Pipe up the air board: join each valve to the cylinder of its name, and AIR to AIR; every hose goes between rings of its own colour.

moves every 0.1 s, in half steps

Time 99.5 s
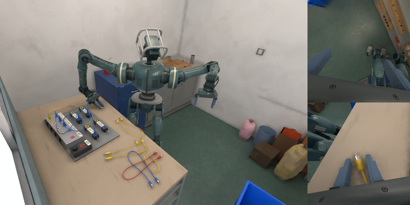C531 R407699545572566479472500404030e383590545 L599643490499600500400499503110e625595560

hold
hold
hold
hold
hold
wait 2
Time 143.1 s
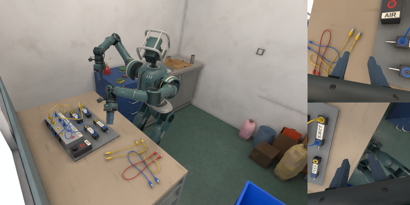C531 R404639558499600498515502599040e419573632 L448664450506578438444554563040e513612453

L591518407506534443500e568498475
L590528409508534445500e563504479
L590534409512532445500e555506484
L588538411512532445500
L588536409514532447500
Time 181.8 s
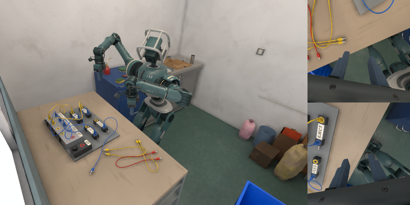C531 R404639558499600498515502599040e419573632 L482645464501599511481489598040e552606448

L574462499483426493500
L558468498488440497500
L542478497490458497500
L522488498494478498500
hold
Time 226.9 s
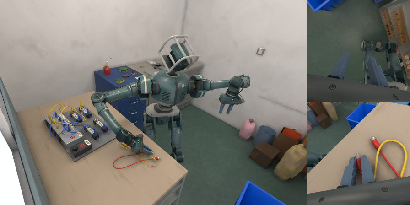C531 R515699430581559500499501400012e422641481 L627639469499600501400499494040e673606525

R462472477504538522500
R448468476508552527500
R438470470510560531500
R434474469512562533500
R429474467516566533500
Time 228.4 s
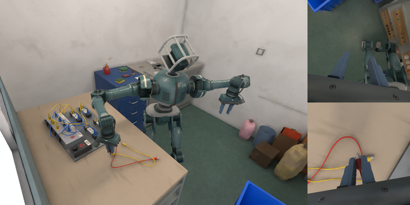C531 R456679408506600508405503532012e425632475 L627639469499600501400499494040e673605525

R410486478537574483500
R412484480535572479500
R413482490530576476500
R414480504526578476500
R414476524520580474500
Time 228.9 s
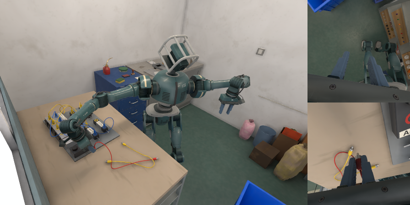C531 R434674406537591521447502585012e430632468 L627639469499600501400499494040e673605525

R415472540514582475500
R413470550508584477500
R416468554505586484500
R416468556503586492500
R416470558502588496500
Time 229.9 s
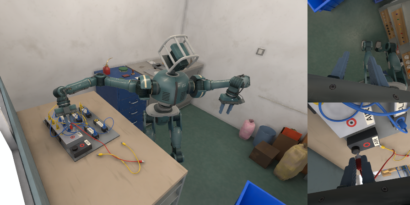C531 R393667437531583453583500556012e413625526 L627639469499600501400499494040e673605525

R467576537500542500500
R483572517
R494550504502506500500
R498524500
hold
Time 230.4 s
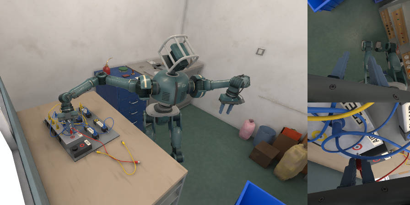C531 R390680441525583450590500544012e414625533 L627639469499600501400499494040e673605525

hold
R500500500
R500502500
R500510502
R502516502498500500500
R502518502
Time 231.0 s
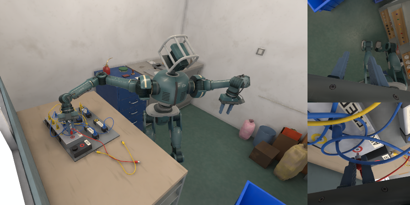C531 R390682441525583450590500545012e414625533 L627639469499600501400499494040e673605525

R500518502
R498516500
R500516498
R500520500e500510500
R500530500
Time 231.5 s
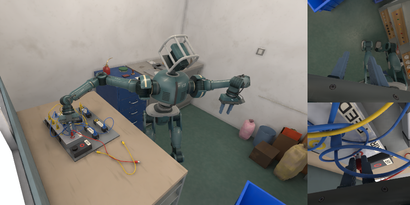C531 R390685441525582448590501544012e414626533 L627639470498600501400498494040e673605525

R500540500
R500546500
R500546500
hold
hold
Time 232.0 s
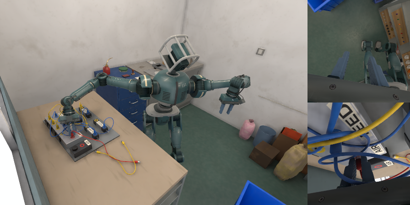C531 R390686441525581446590502544012e414628533 L627639470498600501400498494040e673605525

R500526500
R500514500
R500504500
R500496500
hold
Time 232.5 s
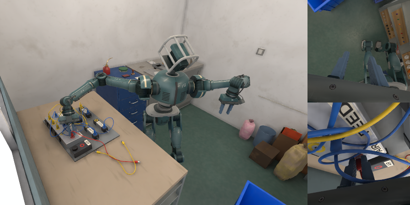C531 R390686441525583450590500545012e414627533 L627639469499600501400499494040e673605525

hold
hold
hold
R500500500
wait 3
R500500500500500500512
hold
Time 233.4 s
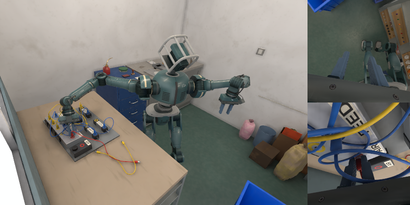C531 R390686441525583450590500545013e414626532 L627639469499600501400499494040e673605525

hold
hold
R500498502
R500496502
R498486506
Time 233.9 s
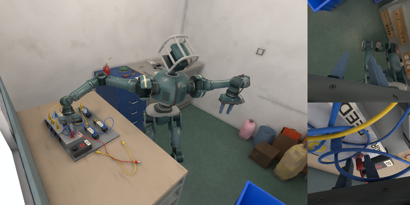C531 R390686441525583450590500544024e414626533 L627639469499600501400499494040e673605525

R495472512500498502500
R491458519
R490448523502496502500
R500444522502494504500e505488518
R525444514505492508500e508482522
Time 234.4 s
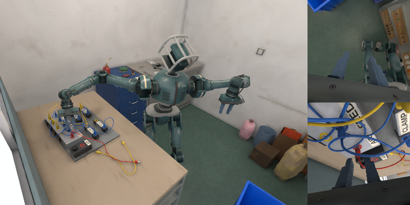C531 R388675446524584451588502547024e415623536 L627639469499600501400499494040e673605525

R539454509505492508500e507476520
R526474504502494506500e507468510
Re506464502
R500502498e503466492
R500500498e506466494
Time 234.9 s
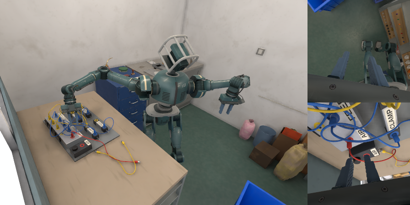C531 R394669447523586454586504551024e417615538 L627639469499600501400499494040e673605525

R506498500500500500516e508464495
R544484497504492506500
R590470493507484514500
R620464491509480517500
R628466493511480517500
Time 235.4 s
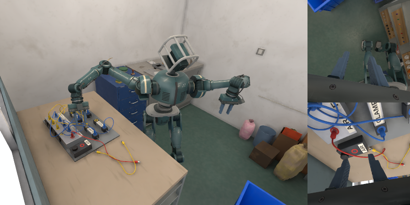C531 R409664446520589460581508558040e421604539 L627639469499600501400499494040e673605525

R630468493513478517500e513460489
R630468493511478515500
R628468491511476515500
R628468491513476515500
R628466491513476513500
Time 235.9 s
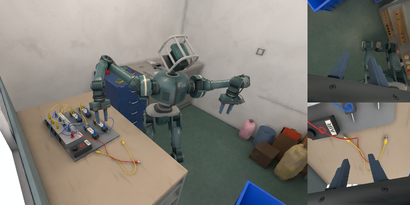C531 R442656444513596473566512574040e423593532 L627639469499600501400499494040e673605525

R628464493513478511500
R628464493513478511500e512466415
R630464493515476511500e527456404
R630462491515476509500e547444402
R628462491515476509500e565436407
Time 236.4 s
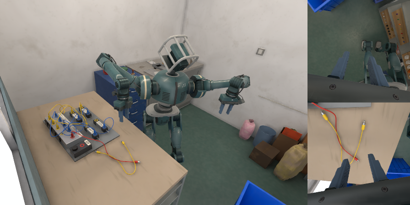C531 R475647442505599488548508587040e429582510 L627639469499600501400499494040e673606525

R620464491513478507500e572442415
R610468494512478505500e575450428
R586474494510484503500e562464447
R558482496506490502500e539482463
R530490498502494500500e515496479
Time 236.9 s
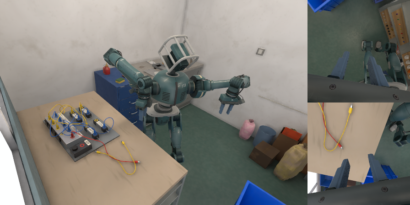C531 R499640440500600498533502594040e446571493 L627639469499600501400499494040e673605525

R510494497
R502498498500500498500
hold
hold
B499499493
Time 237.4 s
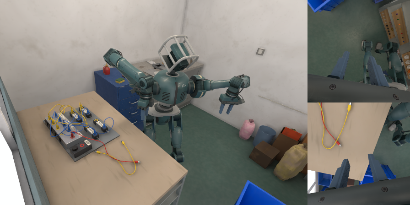C531 R501639440501600498532501595040e446571492 L627639469499600501400499494040e673605525

B498498481
B497497465
B495495451
B493494440
R498500500 B492493431
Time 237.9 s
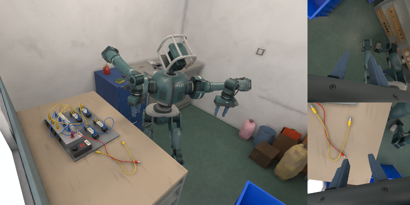C531 R485639448501600498545502589040e438571507 L614639460499600501400499508040e667605510

B492493426
B492493424
B492493425
B493493429
B494494438
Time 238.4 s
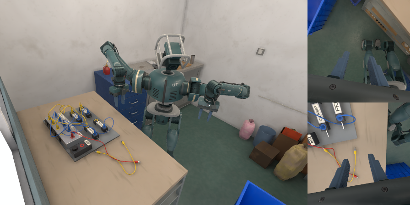C531 R458639471500600498567502574040e428571540 L585639448499600501406499534040e650605481

B495495449
B496496462
B497498476
B499499489
B500499490
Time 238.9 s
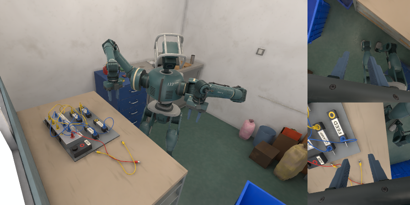C531 R447639483500600498576502565040e427571556 L571639445499600501411499545040e640605470

B499497478
B498495461
B498492447
B498491437
B497490429
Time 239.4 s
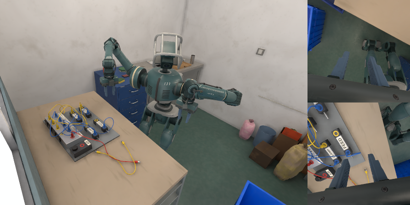C531 R436639498499600498584502554040e426571573 L553639442499600502418499558040e625605457

B496490424
B496489423
B497490425
R500500500 B497490431
B497492440
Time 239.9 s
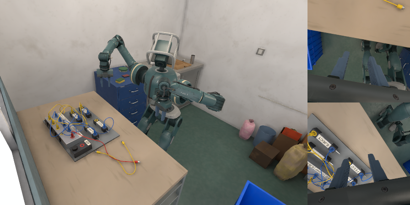C531 R422639530499600498595501530040e432571605 L520639445500600502437499577040e592605440

B498493451
B499495465
B499497480
B500499491
B500499488
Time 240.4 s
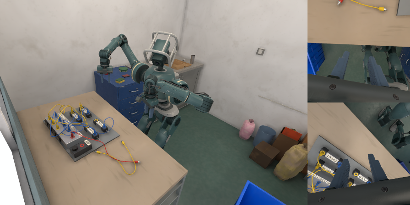C531 R418639545499600498598501519040e437571618 L506639449500600502446499584040e578605436

B501497474
B501494458
B502492445
B502491435
B502490428
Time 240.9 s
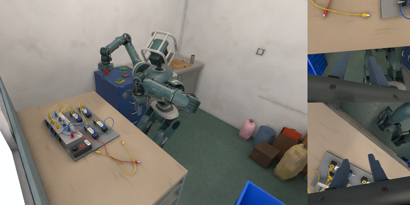C531 R415639563499600498600502503040e445571633 L487639456500600502460499591040e556605432

B502489424
B503489423
B502490426
B502491433
B502492443
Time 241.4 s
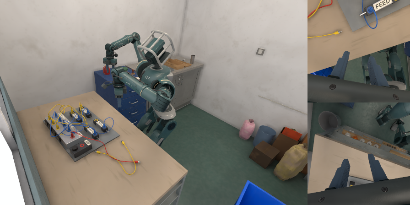C531 R416639596498600499597501477040e463571656 L457639474501600501485499599040e517605432

B502493454
B501495467
B500498482
hold
hold
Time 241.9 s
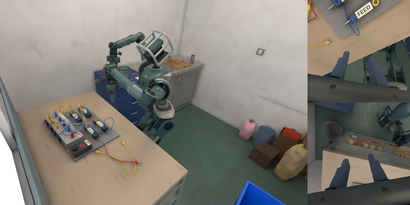C531 R419639609498600499594502467040e472571663 L447639483501600501495499600040e503605435

hold
hold
hold
hold
L502506496506486502500
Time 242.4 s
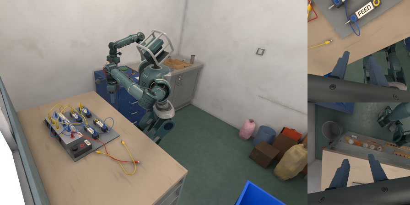C531 R419639609498600499594502467040e472571663 L448639482501600502495498600040e503605435

L505514492514470503500
L518534473522452504500
L527552456528438504500
L534564443534430502500
L534564443538430499500
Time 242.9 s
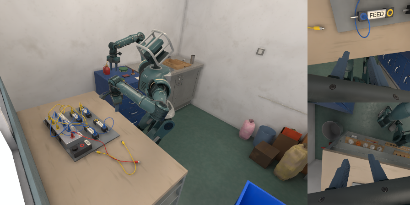C531 R419639609498600499594501467040e472571663 L453650473492597524448475582040e520619430

L534564443540430495500
L534562441541432489500
L536560441543434485500
L536558441545436483500e580550524
L536558441547438479500e568542525
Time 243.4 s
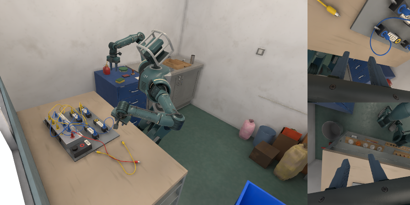C531 R419639609498600499594501467040e472571663 L461666458479583552411463525040e545635433

L536558441548440474500e550534522
L538562441548444470500e539520519
L536568443548448470500
L531574454546456471500
L522572466540464473500
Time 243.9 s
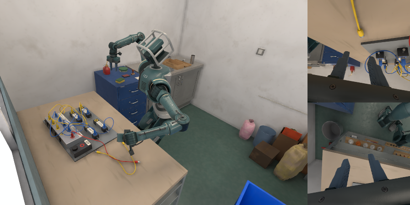C531 R419639609498600499594502467040e472571663 L469683444470562572405490470040e554640437

L509558487527476480500
L500540502513488489500
L498520506506496496500
hold
hold
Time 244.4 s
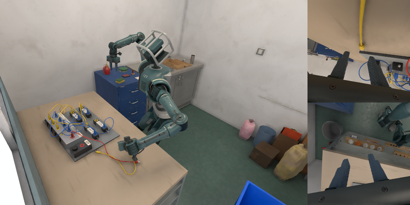C531 R419639609498600499594502467040e472571663 L470690444468557576408500461040e552638436

L500500502498500500500
hold
L500500500
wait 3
L500500498
hold
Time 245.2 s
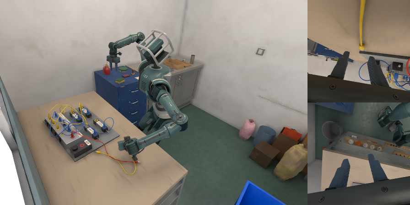C531 R419639609498600499594502467040e472571663 L470690444468558575408500461040e552638436

hold
hold
L493510515500500500490
L484520527500498500500
L482528529
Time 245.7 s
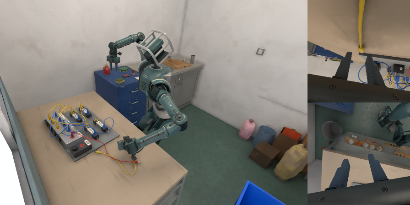C531 R419639609498600499594502467040e472571663 L468693447468557575408500461030e551638436

L486528523500498500500
L491526513
L496522506
L500516500
L502512500
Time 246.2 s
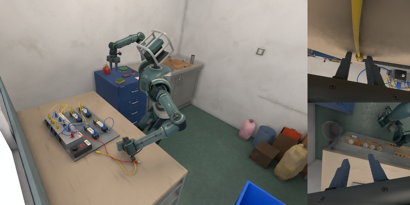C531 R419639609498600499594502467040e472571663 L466697450467557575408500460030e549637434

hold
L502514500498500500470
hold
hold
hold
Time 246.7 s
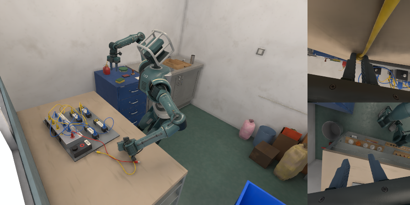C531 R420639609498600499594502467040e472571663 L467697450467556576408500461012e549637434

hold
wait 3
L497494490494498498500
L501474480490500495500
L515448457479506491500
L531434434469512488500
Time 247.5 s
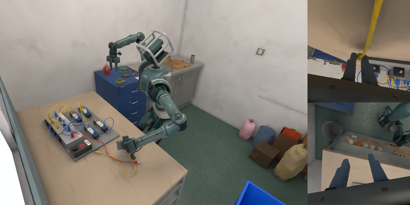C531 R419639609498600499594501467040e472571663 L468692446470563572407499462012e551637435

L540426413461516485500
L539424405459518483500
L535422399455518483500
L521428398451518484500
L479448399449518486500
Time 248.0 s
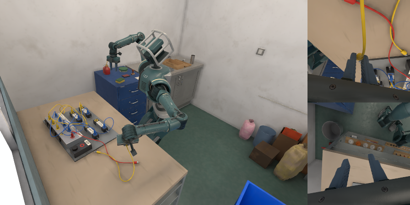C531 R419639609498600499594502467040e472571663 L476673421488589544403499476012e548634434

L431472403449518488500
L403490407449518488500
L397494409449518490500
L396492415447518494500e391466494
L392490428448518496500e398466501
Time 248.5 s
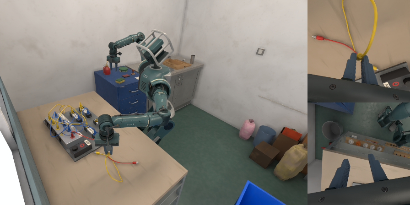C531 R419639609498600499594502467040e472571663 L454669398500600503400500491012e521626429

L388486470448518498500
L383484517450518498500
L379482545454518499500
L379482549460516501500
L379484549464516503500
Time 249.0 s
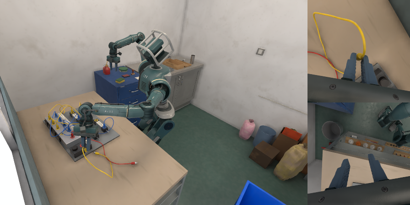C531 R419639609498600499594502467040e472571663 L424665401498592462400500505012e500620433

L381482549468516502500e408480537
L381482551476518502500
L382482555482518503500
L395492572490516503500
L408500589496516502500
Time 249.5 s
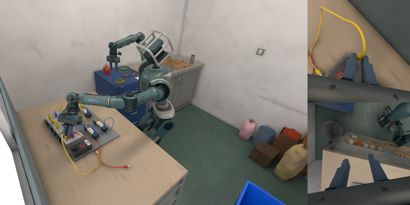C531 R419639609498600499594502467040e472571663 L395661416489583445402500520012e476617445

L417502600500518500500e434496555
L419506604500518500500e436494561
L419510604500516500500
L425522598500514500500
L443548574500512502500
